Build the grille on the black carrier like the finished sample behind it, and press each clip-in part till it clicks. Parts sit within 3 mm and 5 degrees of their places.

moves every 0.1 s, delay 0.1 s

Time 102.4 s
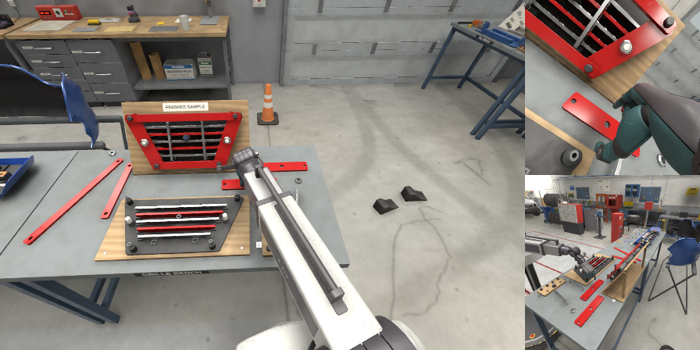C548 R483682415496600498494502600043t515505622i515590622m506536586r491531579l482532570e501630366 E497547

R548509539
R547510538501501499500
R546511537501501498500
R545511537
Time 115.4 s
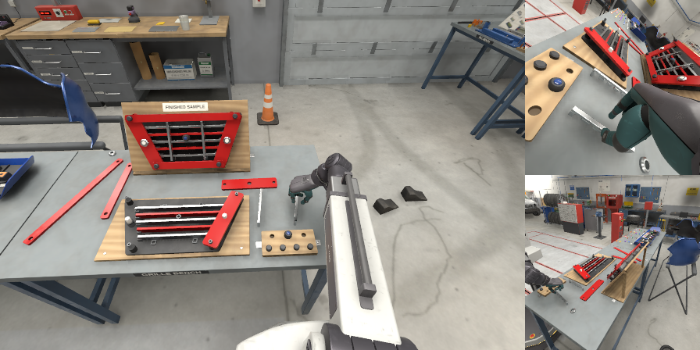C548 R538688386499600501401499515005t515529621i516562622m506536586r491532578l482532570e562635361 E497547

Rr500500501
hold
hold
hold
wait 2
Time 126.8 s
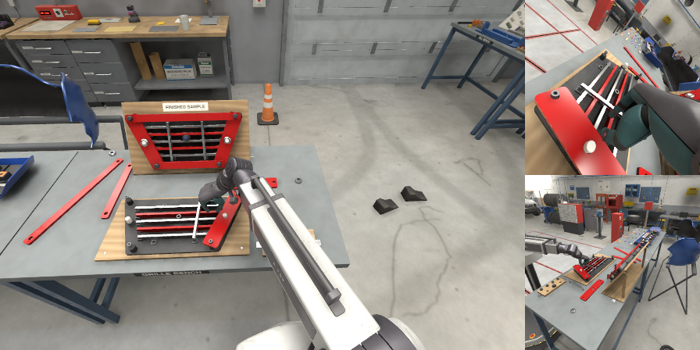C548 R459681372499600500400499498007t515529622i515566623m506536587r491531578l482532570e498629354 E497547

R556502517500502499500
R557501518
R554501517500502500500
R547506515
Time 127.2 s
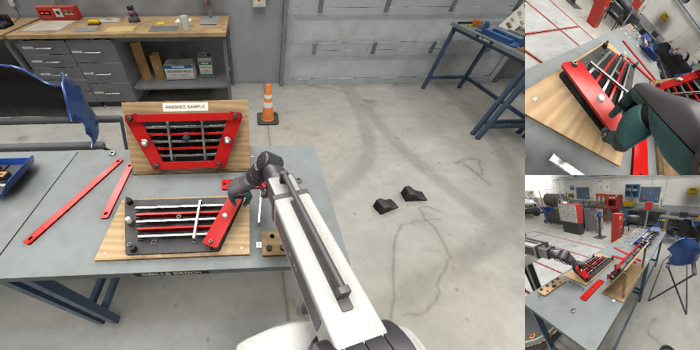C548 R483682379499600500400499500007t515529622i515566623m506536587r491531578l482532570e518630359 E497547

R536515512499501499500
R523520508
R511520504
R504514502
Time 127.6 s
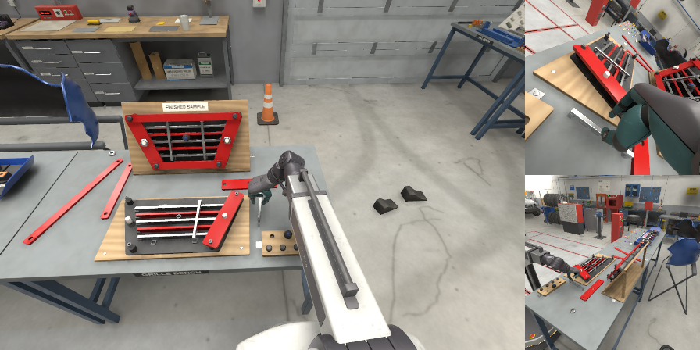C548 R499687384499600500400499502007t515529622i515566623m506536587r491531578l482532570e531634363 E497547

R501507501
hold
hold
hold
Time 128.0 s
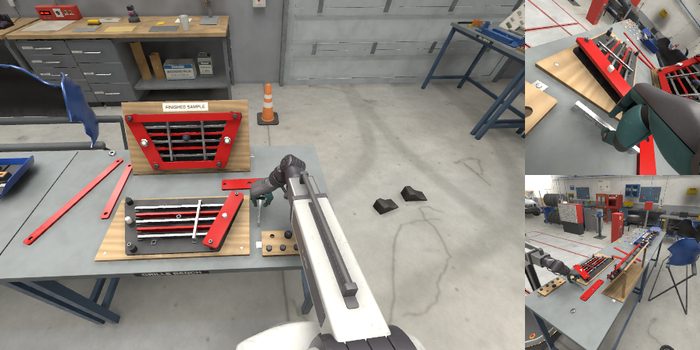C548 R500691385500600500400500502007t515529622i515566623m506536587r491531578l482532570e532637364 E497547

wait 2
R501506500500501500500
R501512500501502500500t500502500i500498500
R501513500501502500500t500505500i501495499
R501511500500502499500i501495499
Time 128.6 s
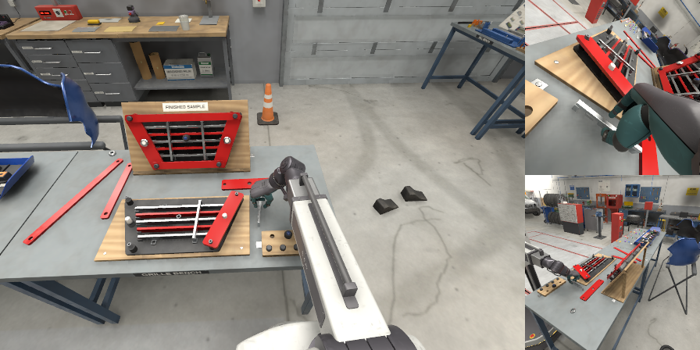C548 R500693385500600500400500504007t515529622i515566623m506536587r491531578l482532570e532639363 E497547

R501506501t500504500i500498500
Rt500504500i500502500
Rt500504500
Rt500504500i500498500
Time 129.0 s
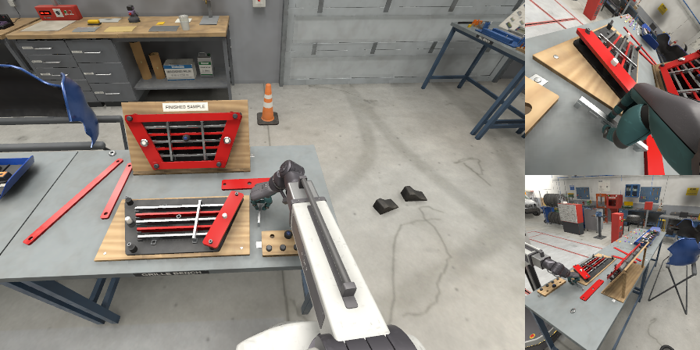C548 R500696384501600500400501505000t515535622i516563622m506536587r491531578l482532570e531642362 E497547

Rt499504500i500496499
Rt499504500i500495499
Rt500500499i500501500
Rt501505497i501496499m500500499r500500499
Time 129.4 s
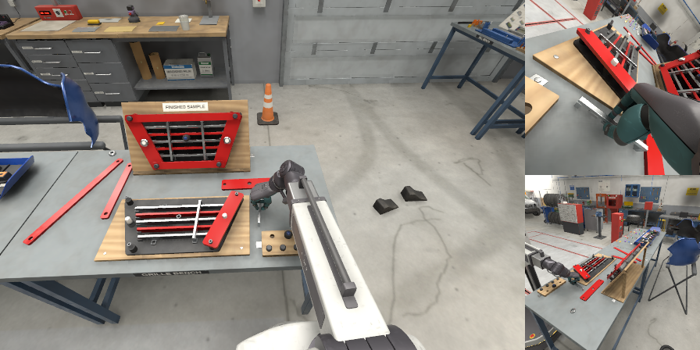C548 R500696384501600500400501505000t515538622i516561622m506536587r491531578l482532570e531642362 E497547

Rt501509496i501491498m500498496r500499496l501500497
Rt501511496i501488497m500498496l501499496
R501497501m500498496r500499496
R501484501t502511496i502489497m500498496r500499496l501499496
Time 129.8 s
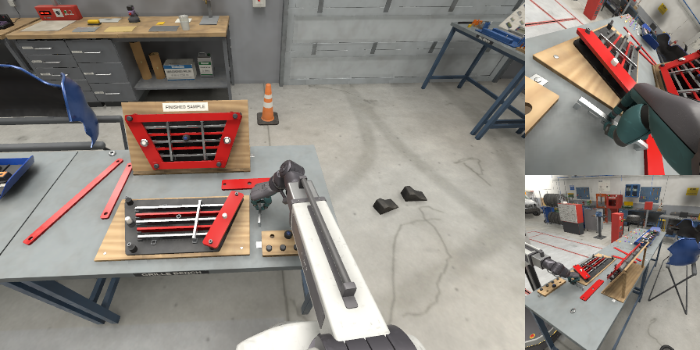C548 R500696384501600500400501505000t515539621i516560622m506535584r492531576l483532567e531642362 E497547

R499469500m501498496r500499496l501500496
R491456498t501512496m501499496r500499496l501500496
R480451496m500499496r500499496l501500496
R462466493500499501500m500499496r500499496l501500496
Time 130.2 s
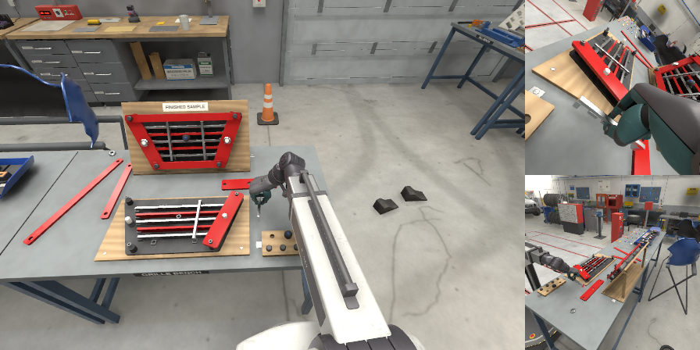C548 R498684384501600501400501505000t516539621i517559622m507534580r492529571l483531562e530631362 E497547

R445486490500498501500m500499496r500499496l500500497
R437497487500498500500m500499496r500499496l500500498
R437501487500498500500m500499496r500500496
R437502487500498501500m500499496
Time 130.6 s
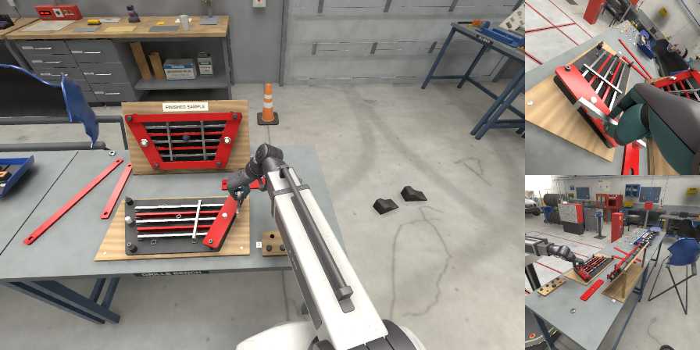C548 R477675379501600501400501503000t515540622i517560622m507533576r492528567l483531558e512624358 E497547

R437503487m500499496
R436503487500498501500
R436503487500498501500t502511496m500500497r500501497
R436503487500498501500
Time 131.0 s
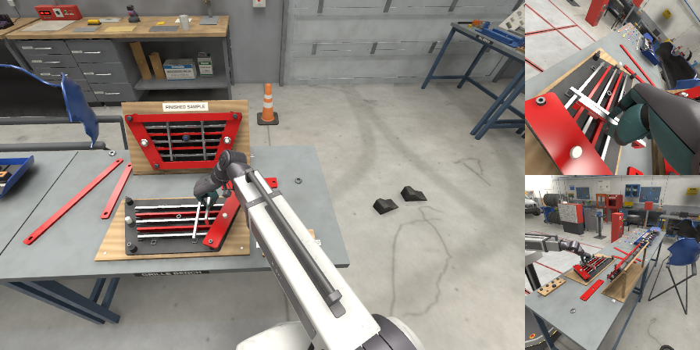C548 R449676373502600501400502500000t515540622i517560622m507532572r492528565l483531557e489624355 E497547

R437503487500498501500
R437502487500498502500
R439503488500498502500
R448510490
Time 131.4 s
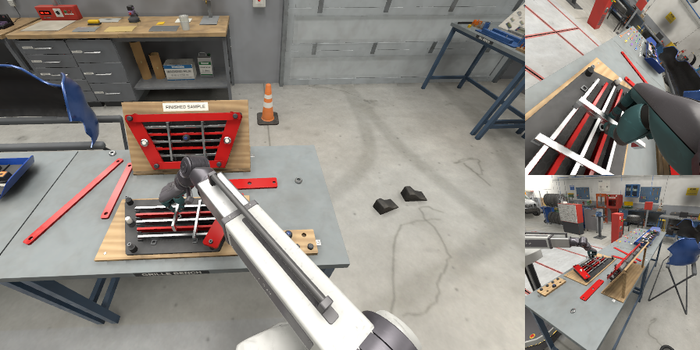C548 R421677367502600501400502497000t515540622i517560622m507532570r492529564l483531556e465625352 E497547

R461517492500499501500
R478520496
R492520499
R499513500
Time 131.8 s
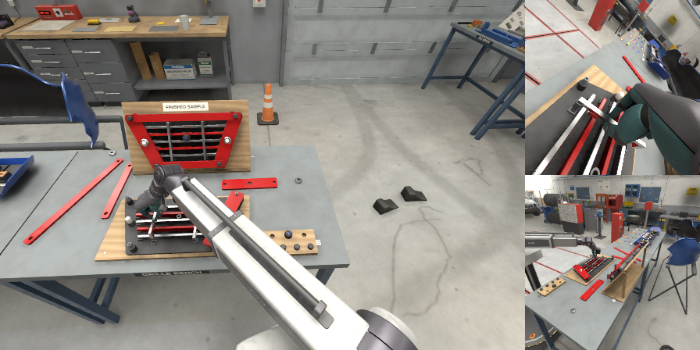C548 R404683363501600501400501495000t515540622i517560622m507532570r492529564l483531556e449631351 E497547

R500504501
hold
hold
hold
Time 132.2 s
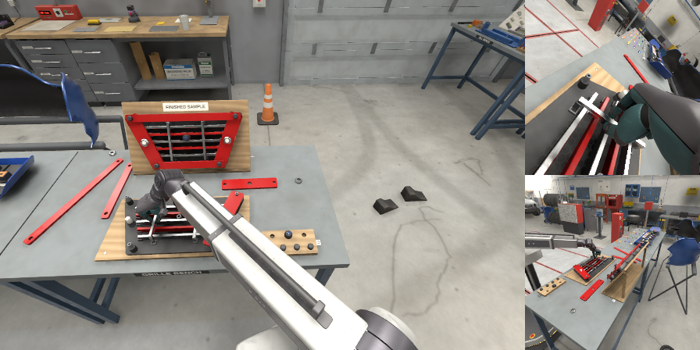C548 R403686363501600501400501495000t515540622i517560622m507532570r492529564l483531556e449634351 E497547

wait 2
R502501501501500500500
R502502501502501501500
R502503500502502502500
R502504500502502501500
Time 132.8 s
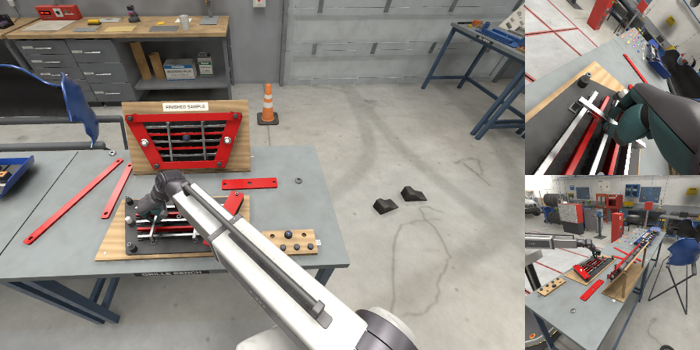C548 R403687363500600503400500497000t515540622i517560622m507532570r492529564l483531556e449634350 E497547

R501503501
hold
hold
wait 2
Rt503511495
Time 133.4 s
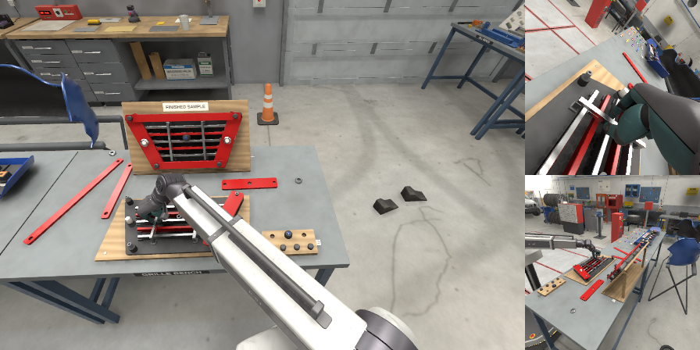C548 R404688363499600504400499498000t515540622i517560622m507532570r492529564l483531556e450636349 E497547

hold
hold
hold
R501500501500501501500
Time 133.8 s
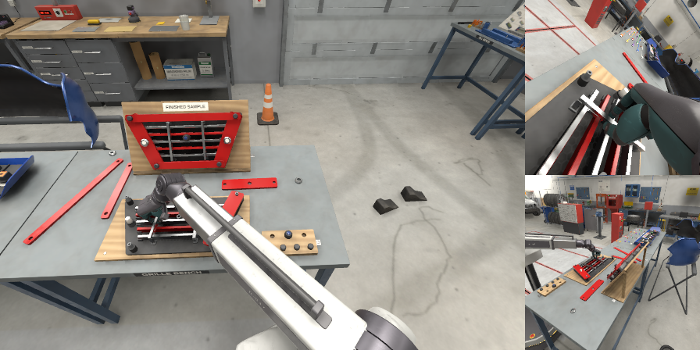C548 R404688363499600504400499498000t517540621i517560622m507532570r492529564l483531556e450635349 E497547

R500501501501502501500
R500502501
R501504500
R501506500
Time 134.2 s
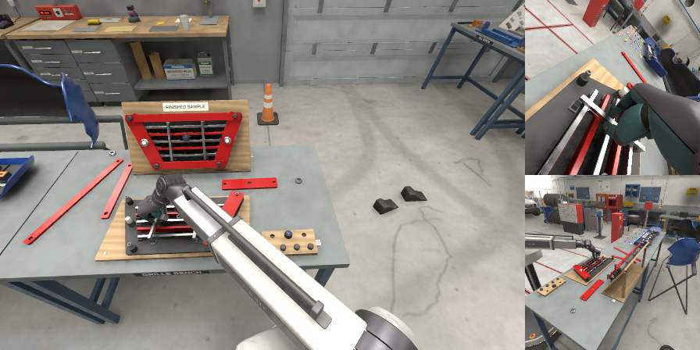C548 R403689363499600505400499500000t517540621i517560622m507532570r492529564l483531556e450636348 E497547

R501506501
R501505501
hold
hold
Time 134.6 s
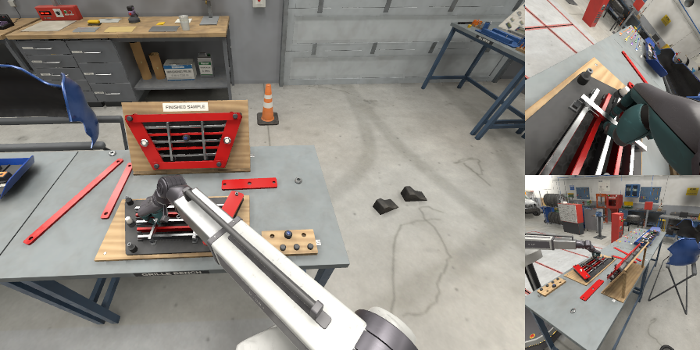C548 R403690364498600505400498500000t516540621i516560622m507532570r492529564l483531556e450637348 E497547

hold
hold
Rt501510497
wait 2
R501501501
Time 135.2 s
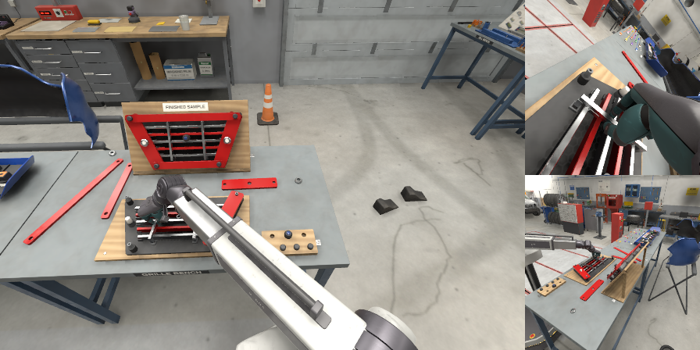C548 R403690363498600505400498500000t516540621i516560622m507532570r492529564l483531556e450638348 E497547

R500498501
R500495501
R501494501
R501495501
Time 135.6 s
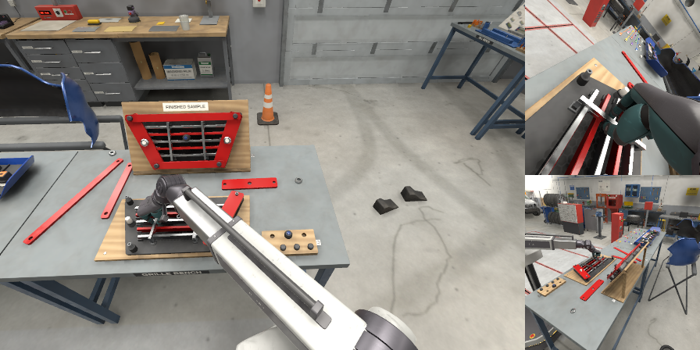C548 R403689363499600505400499500000t516539622i517560622m507532570r492529564l483531556e450636348 E497547

hold
hold
hold
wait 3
R501501500502498500500
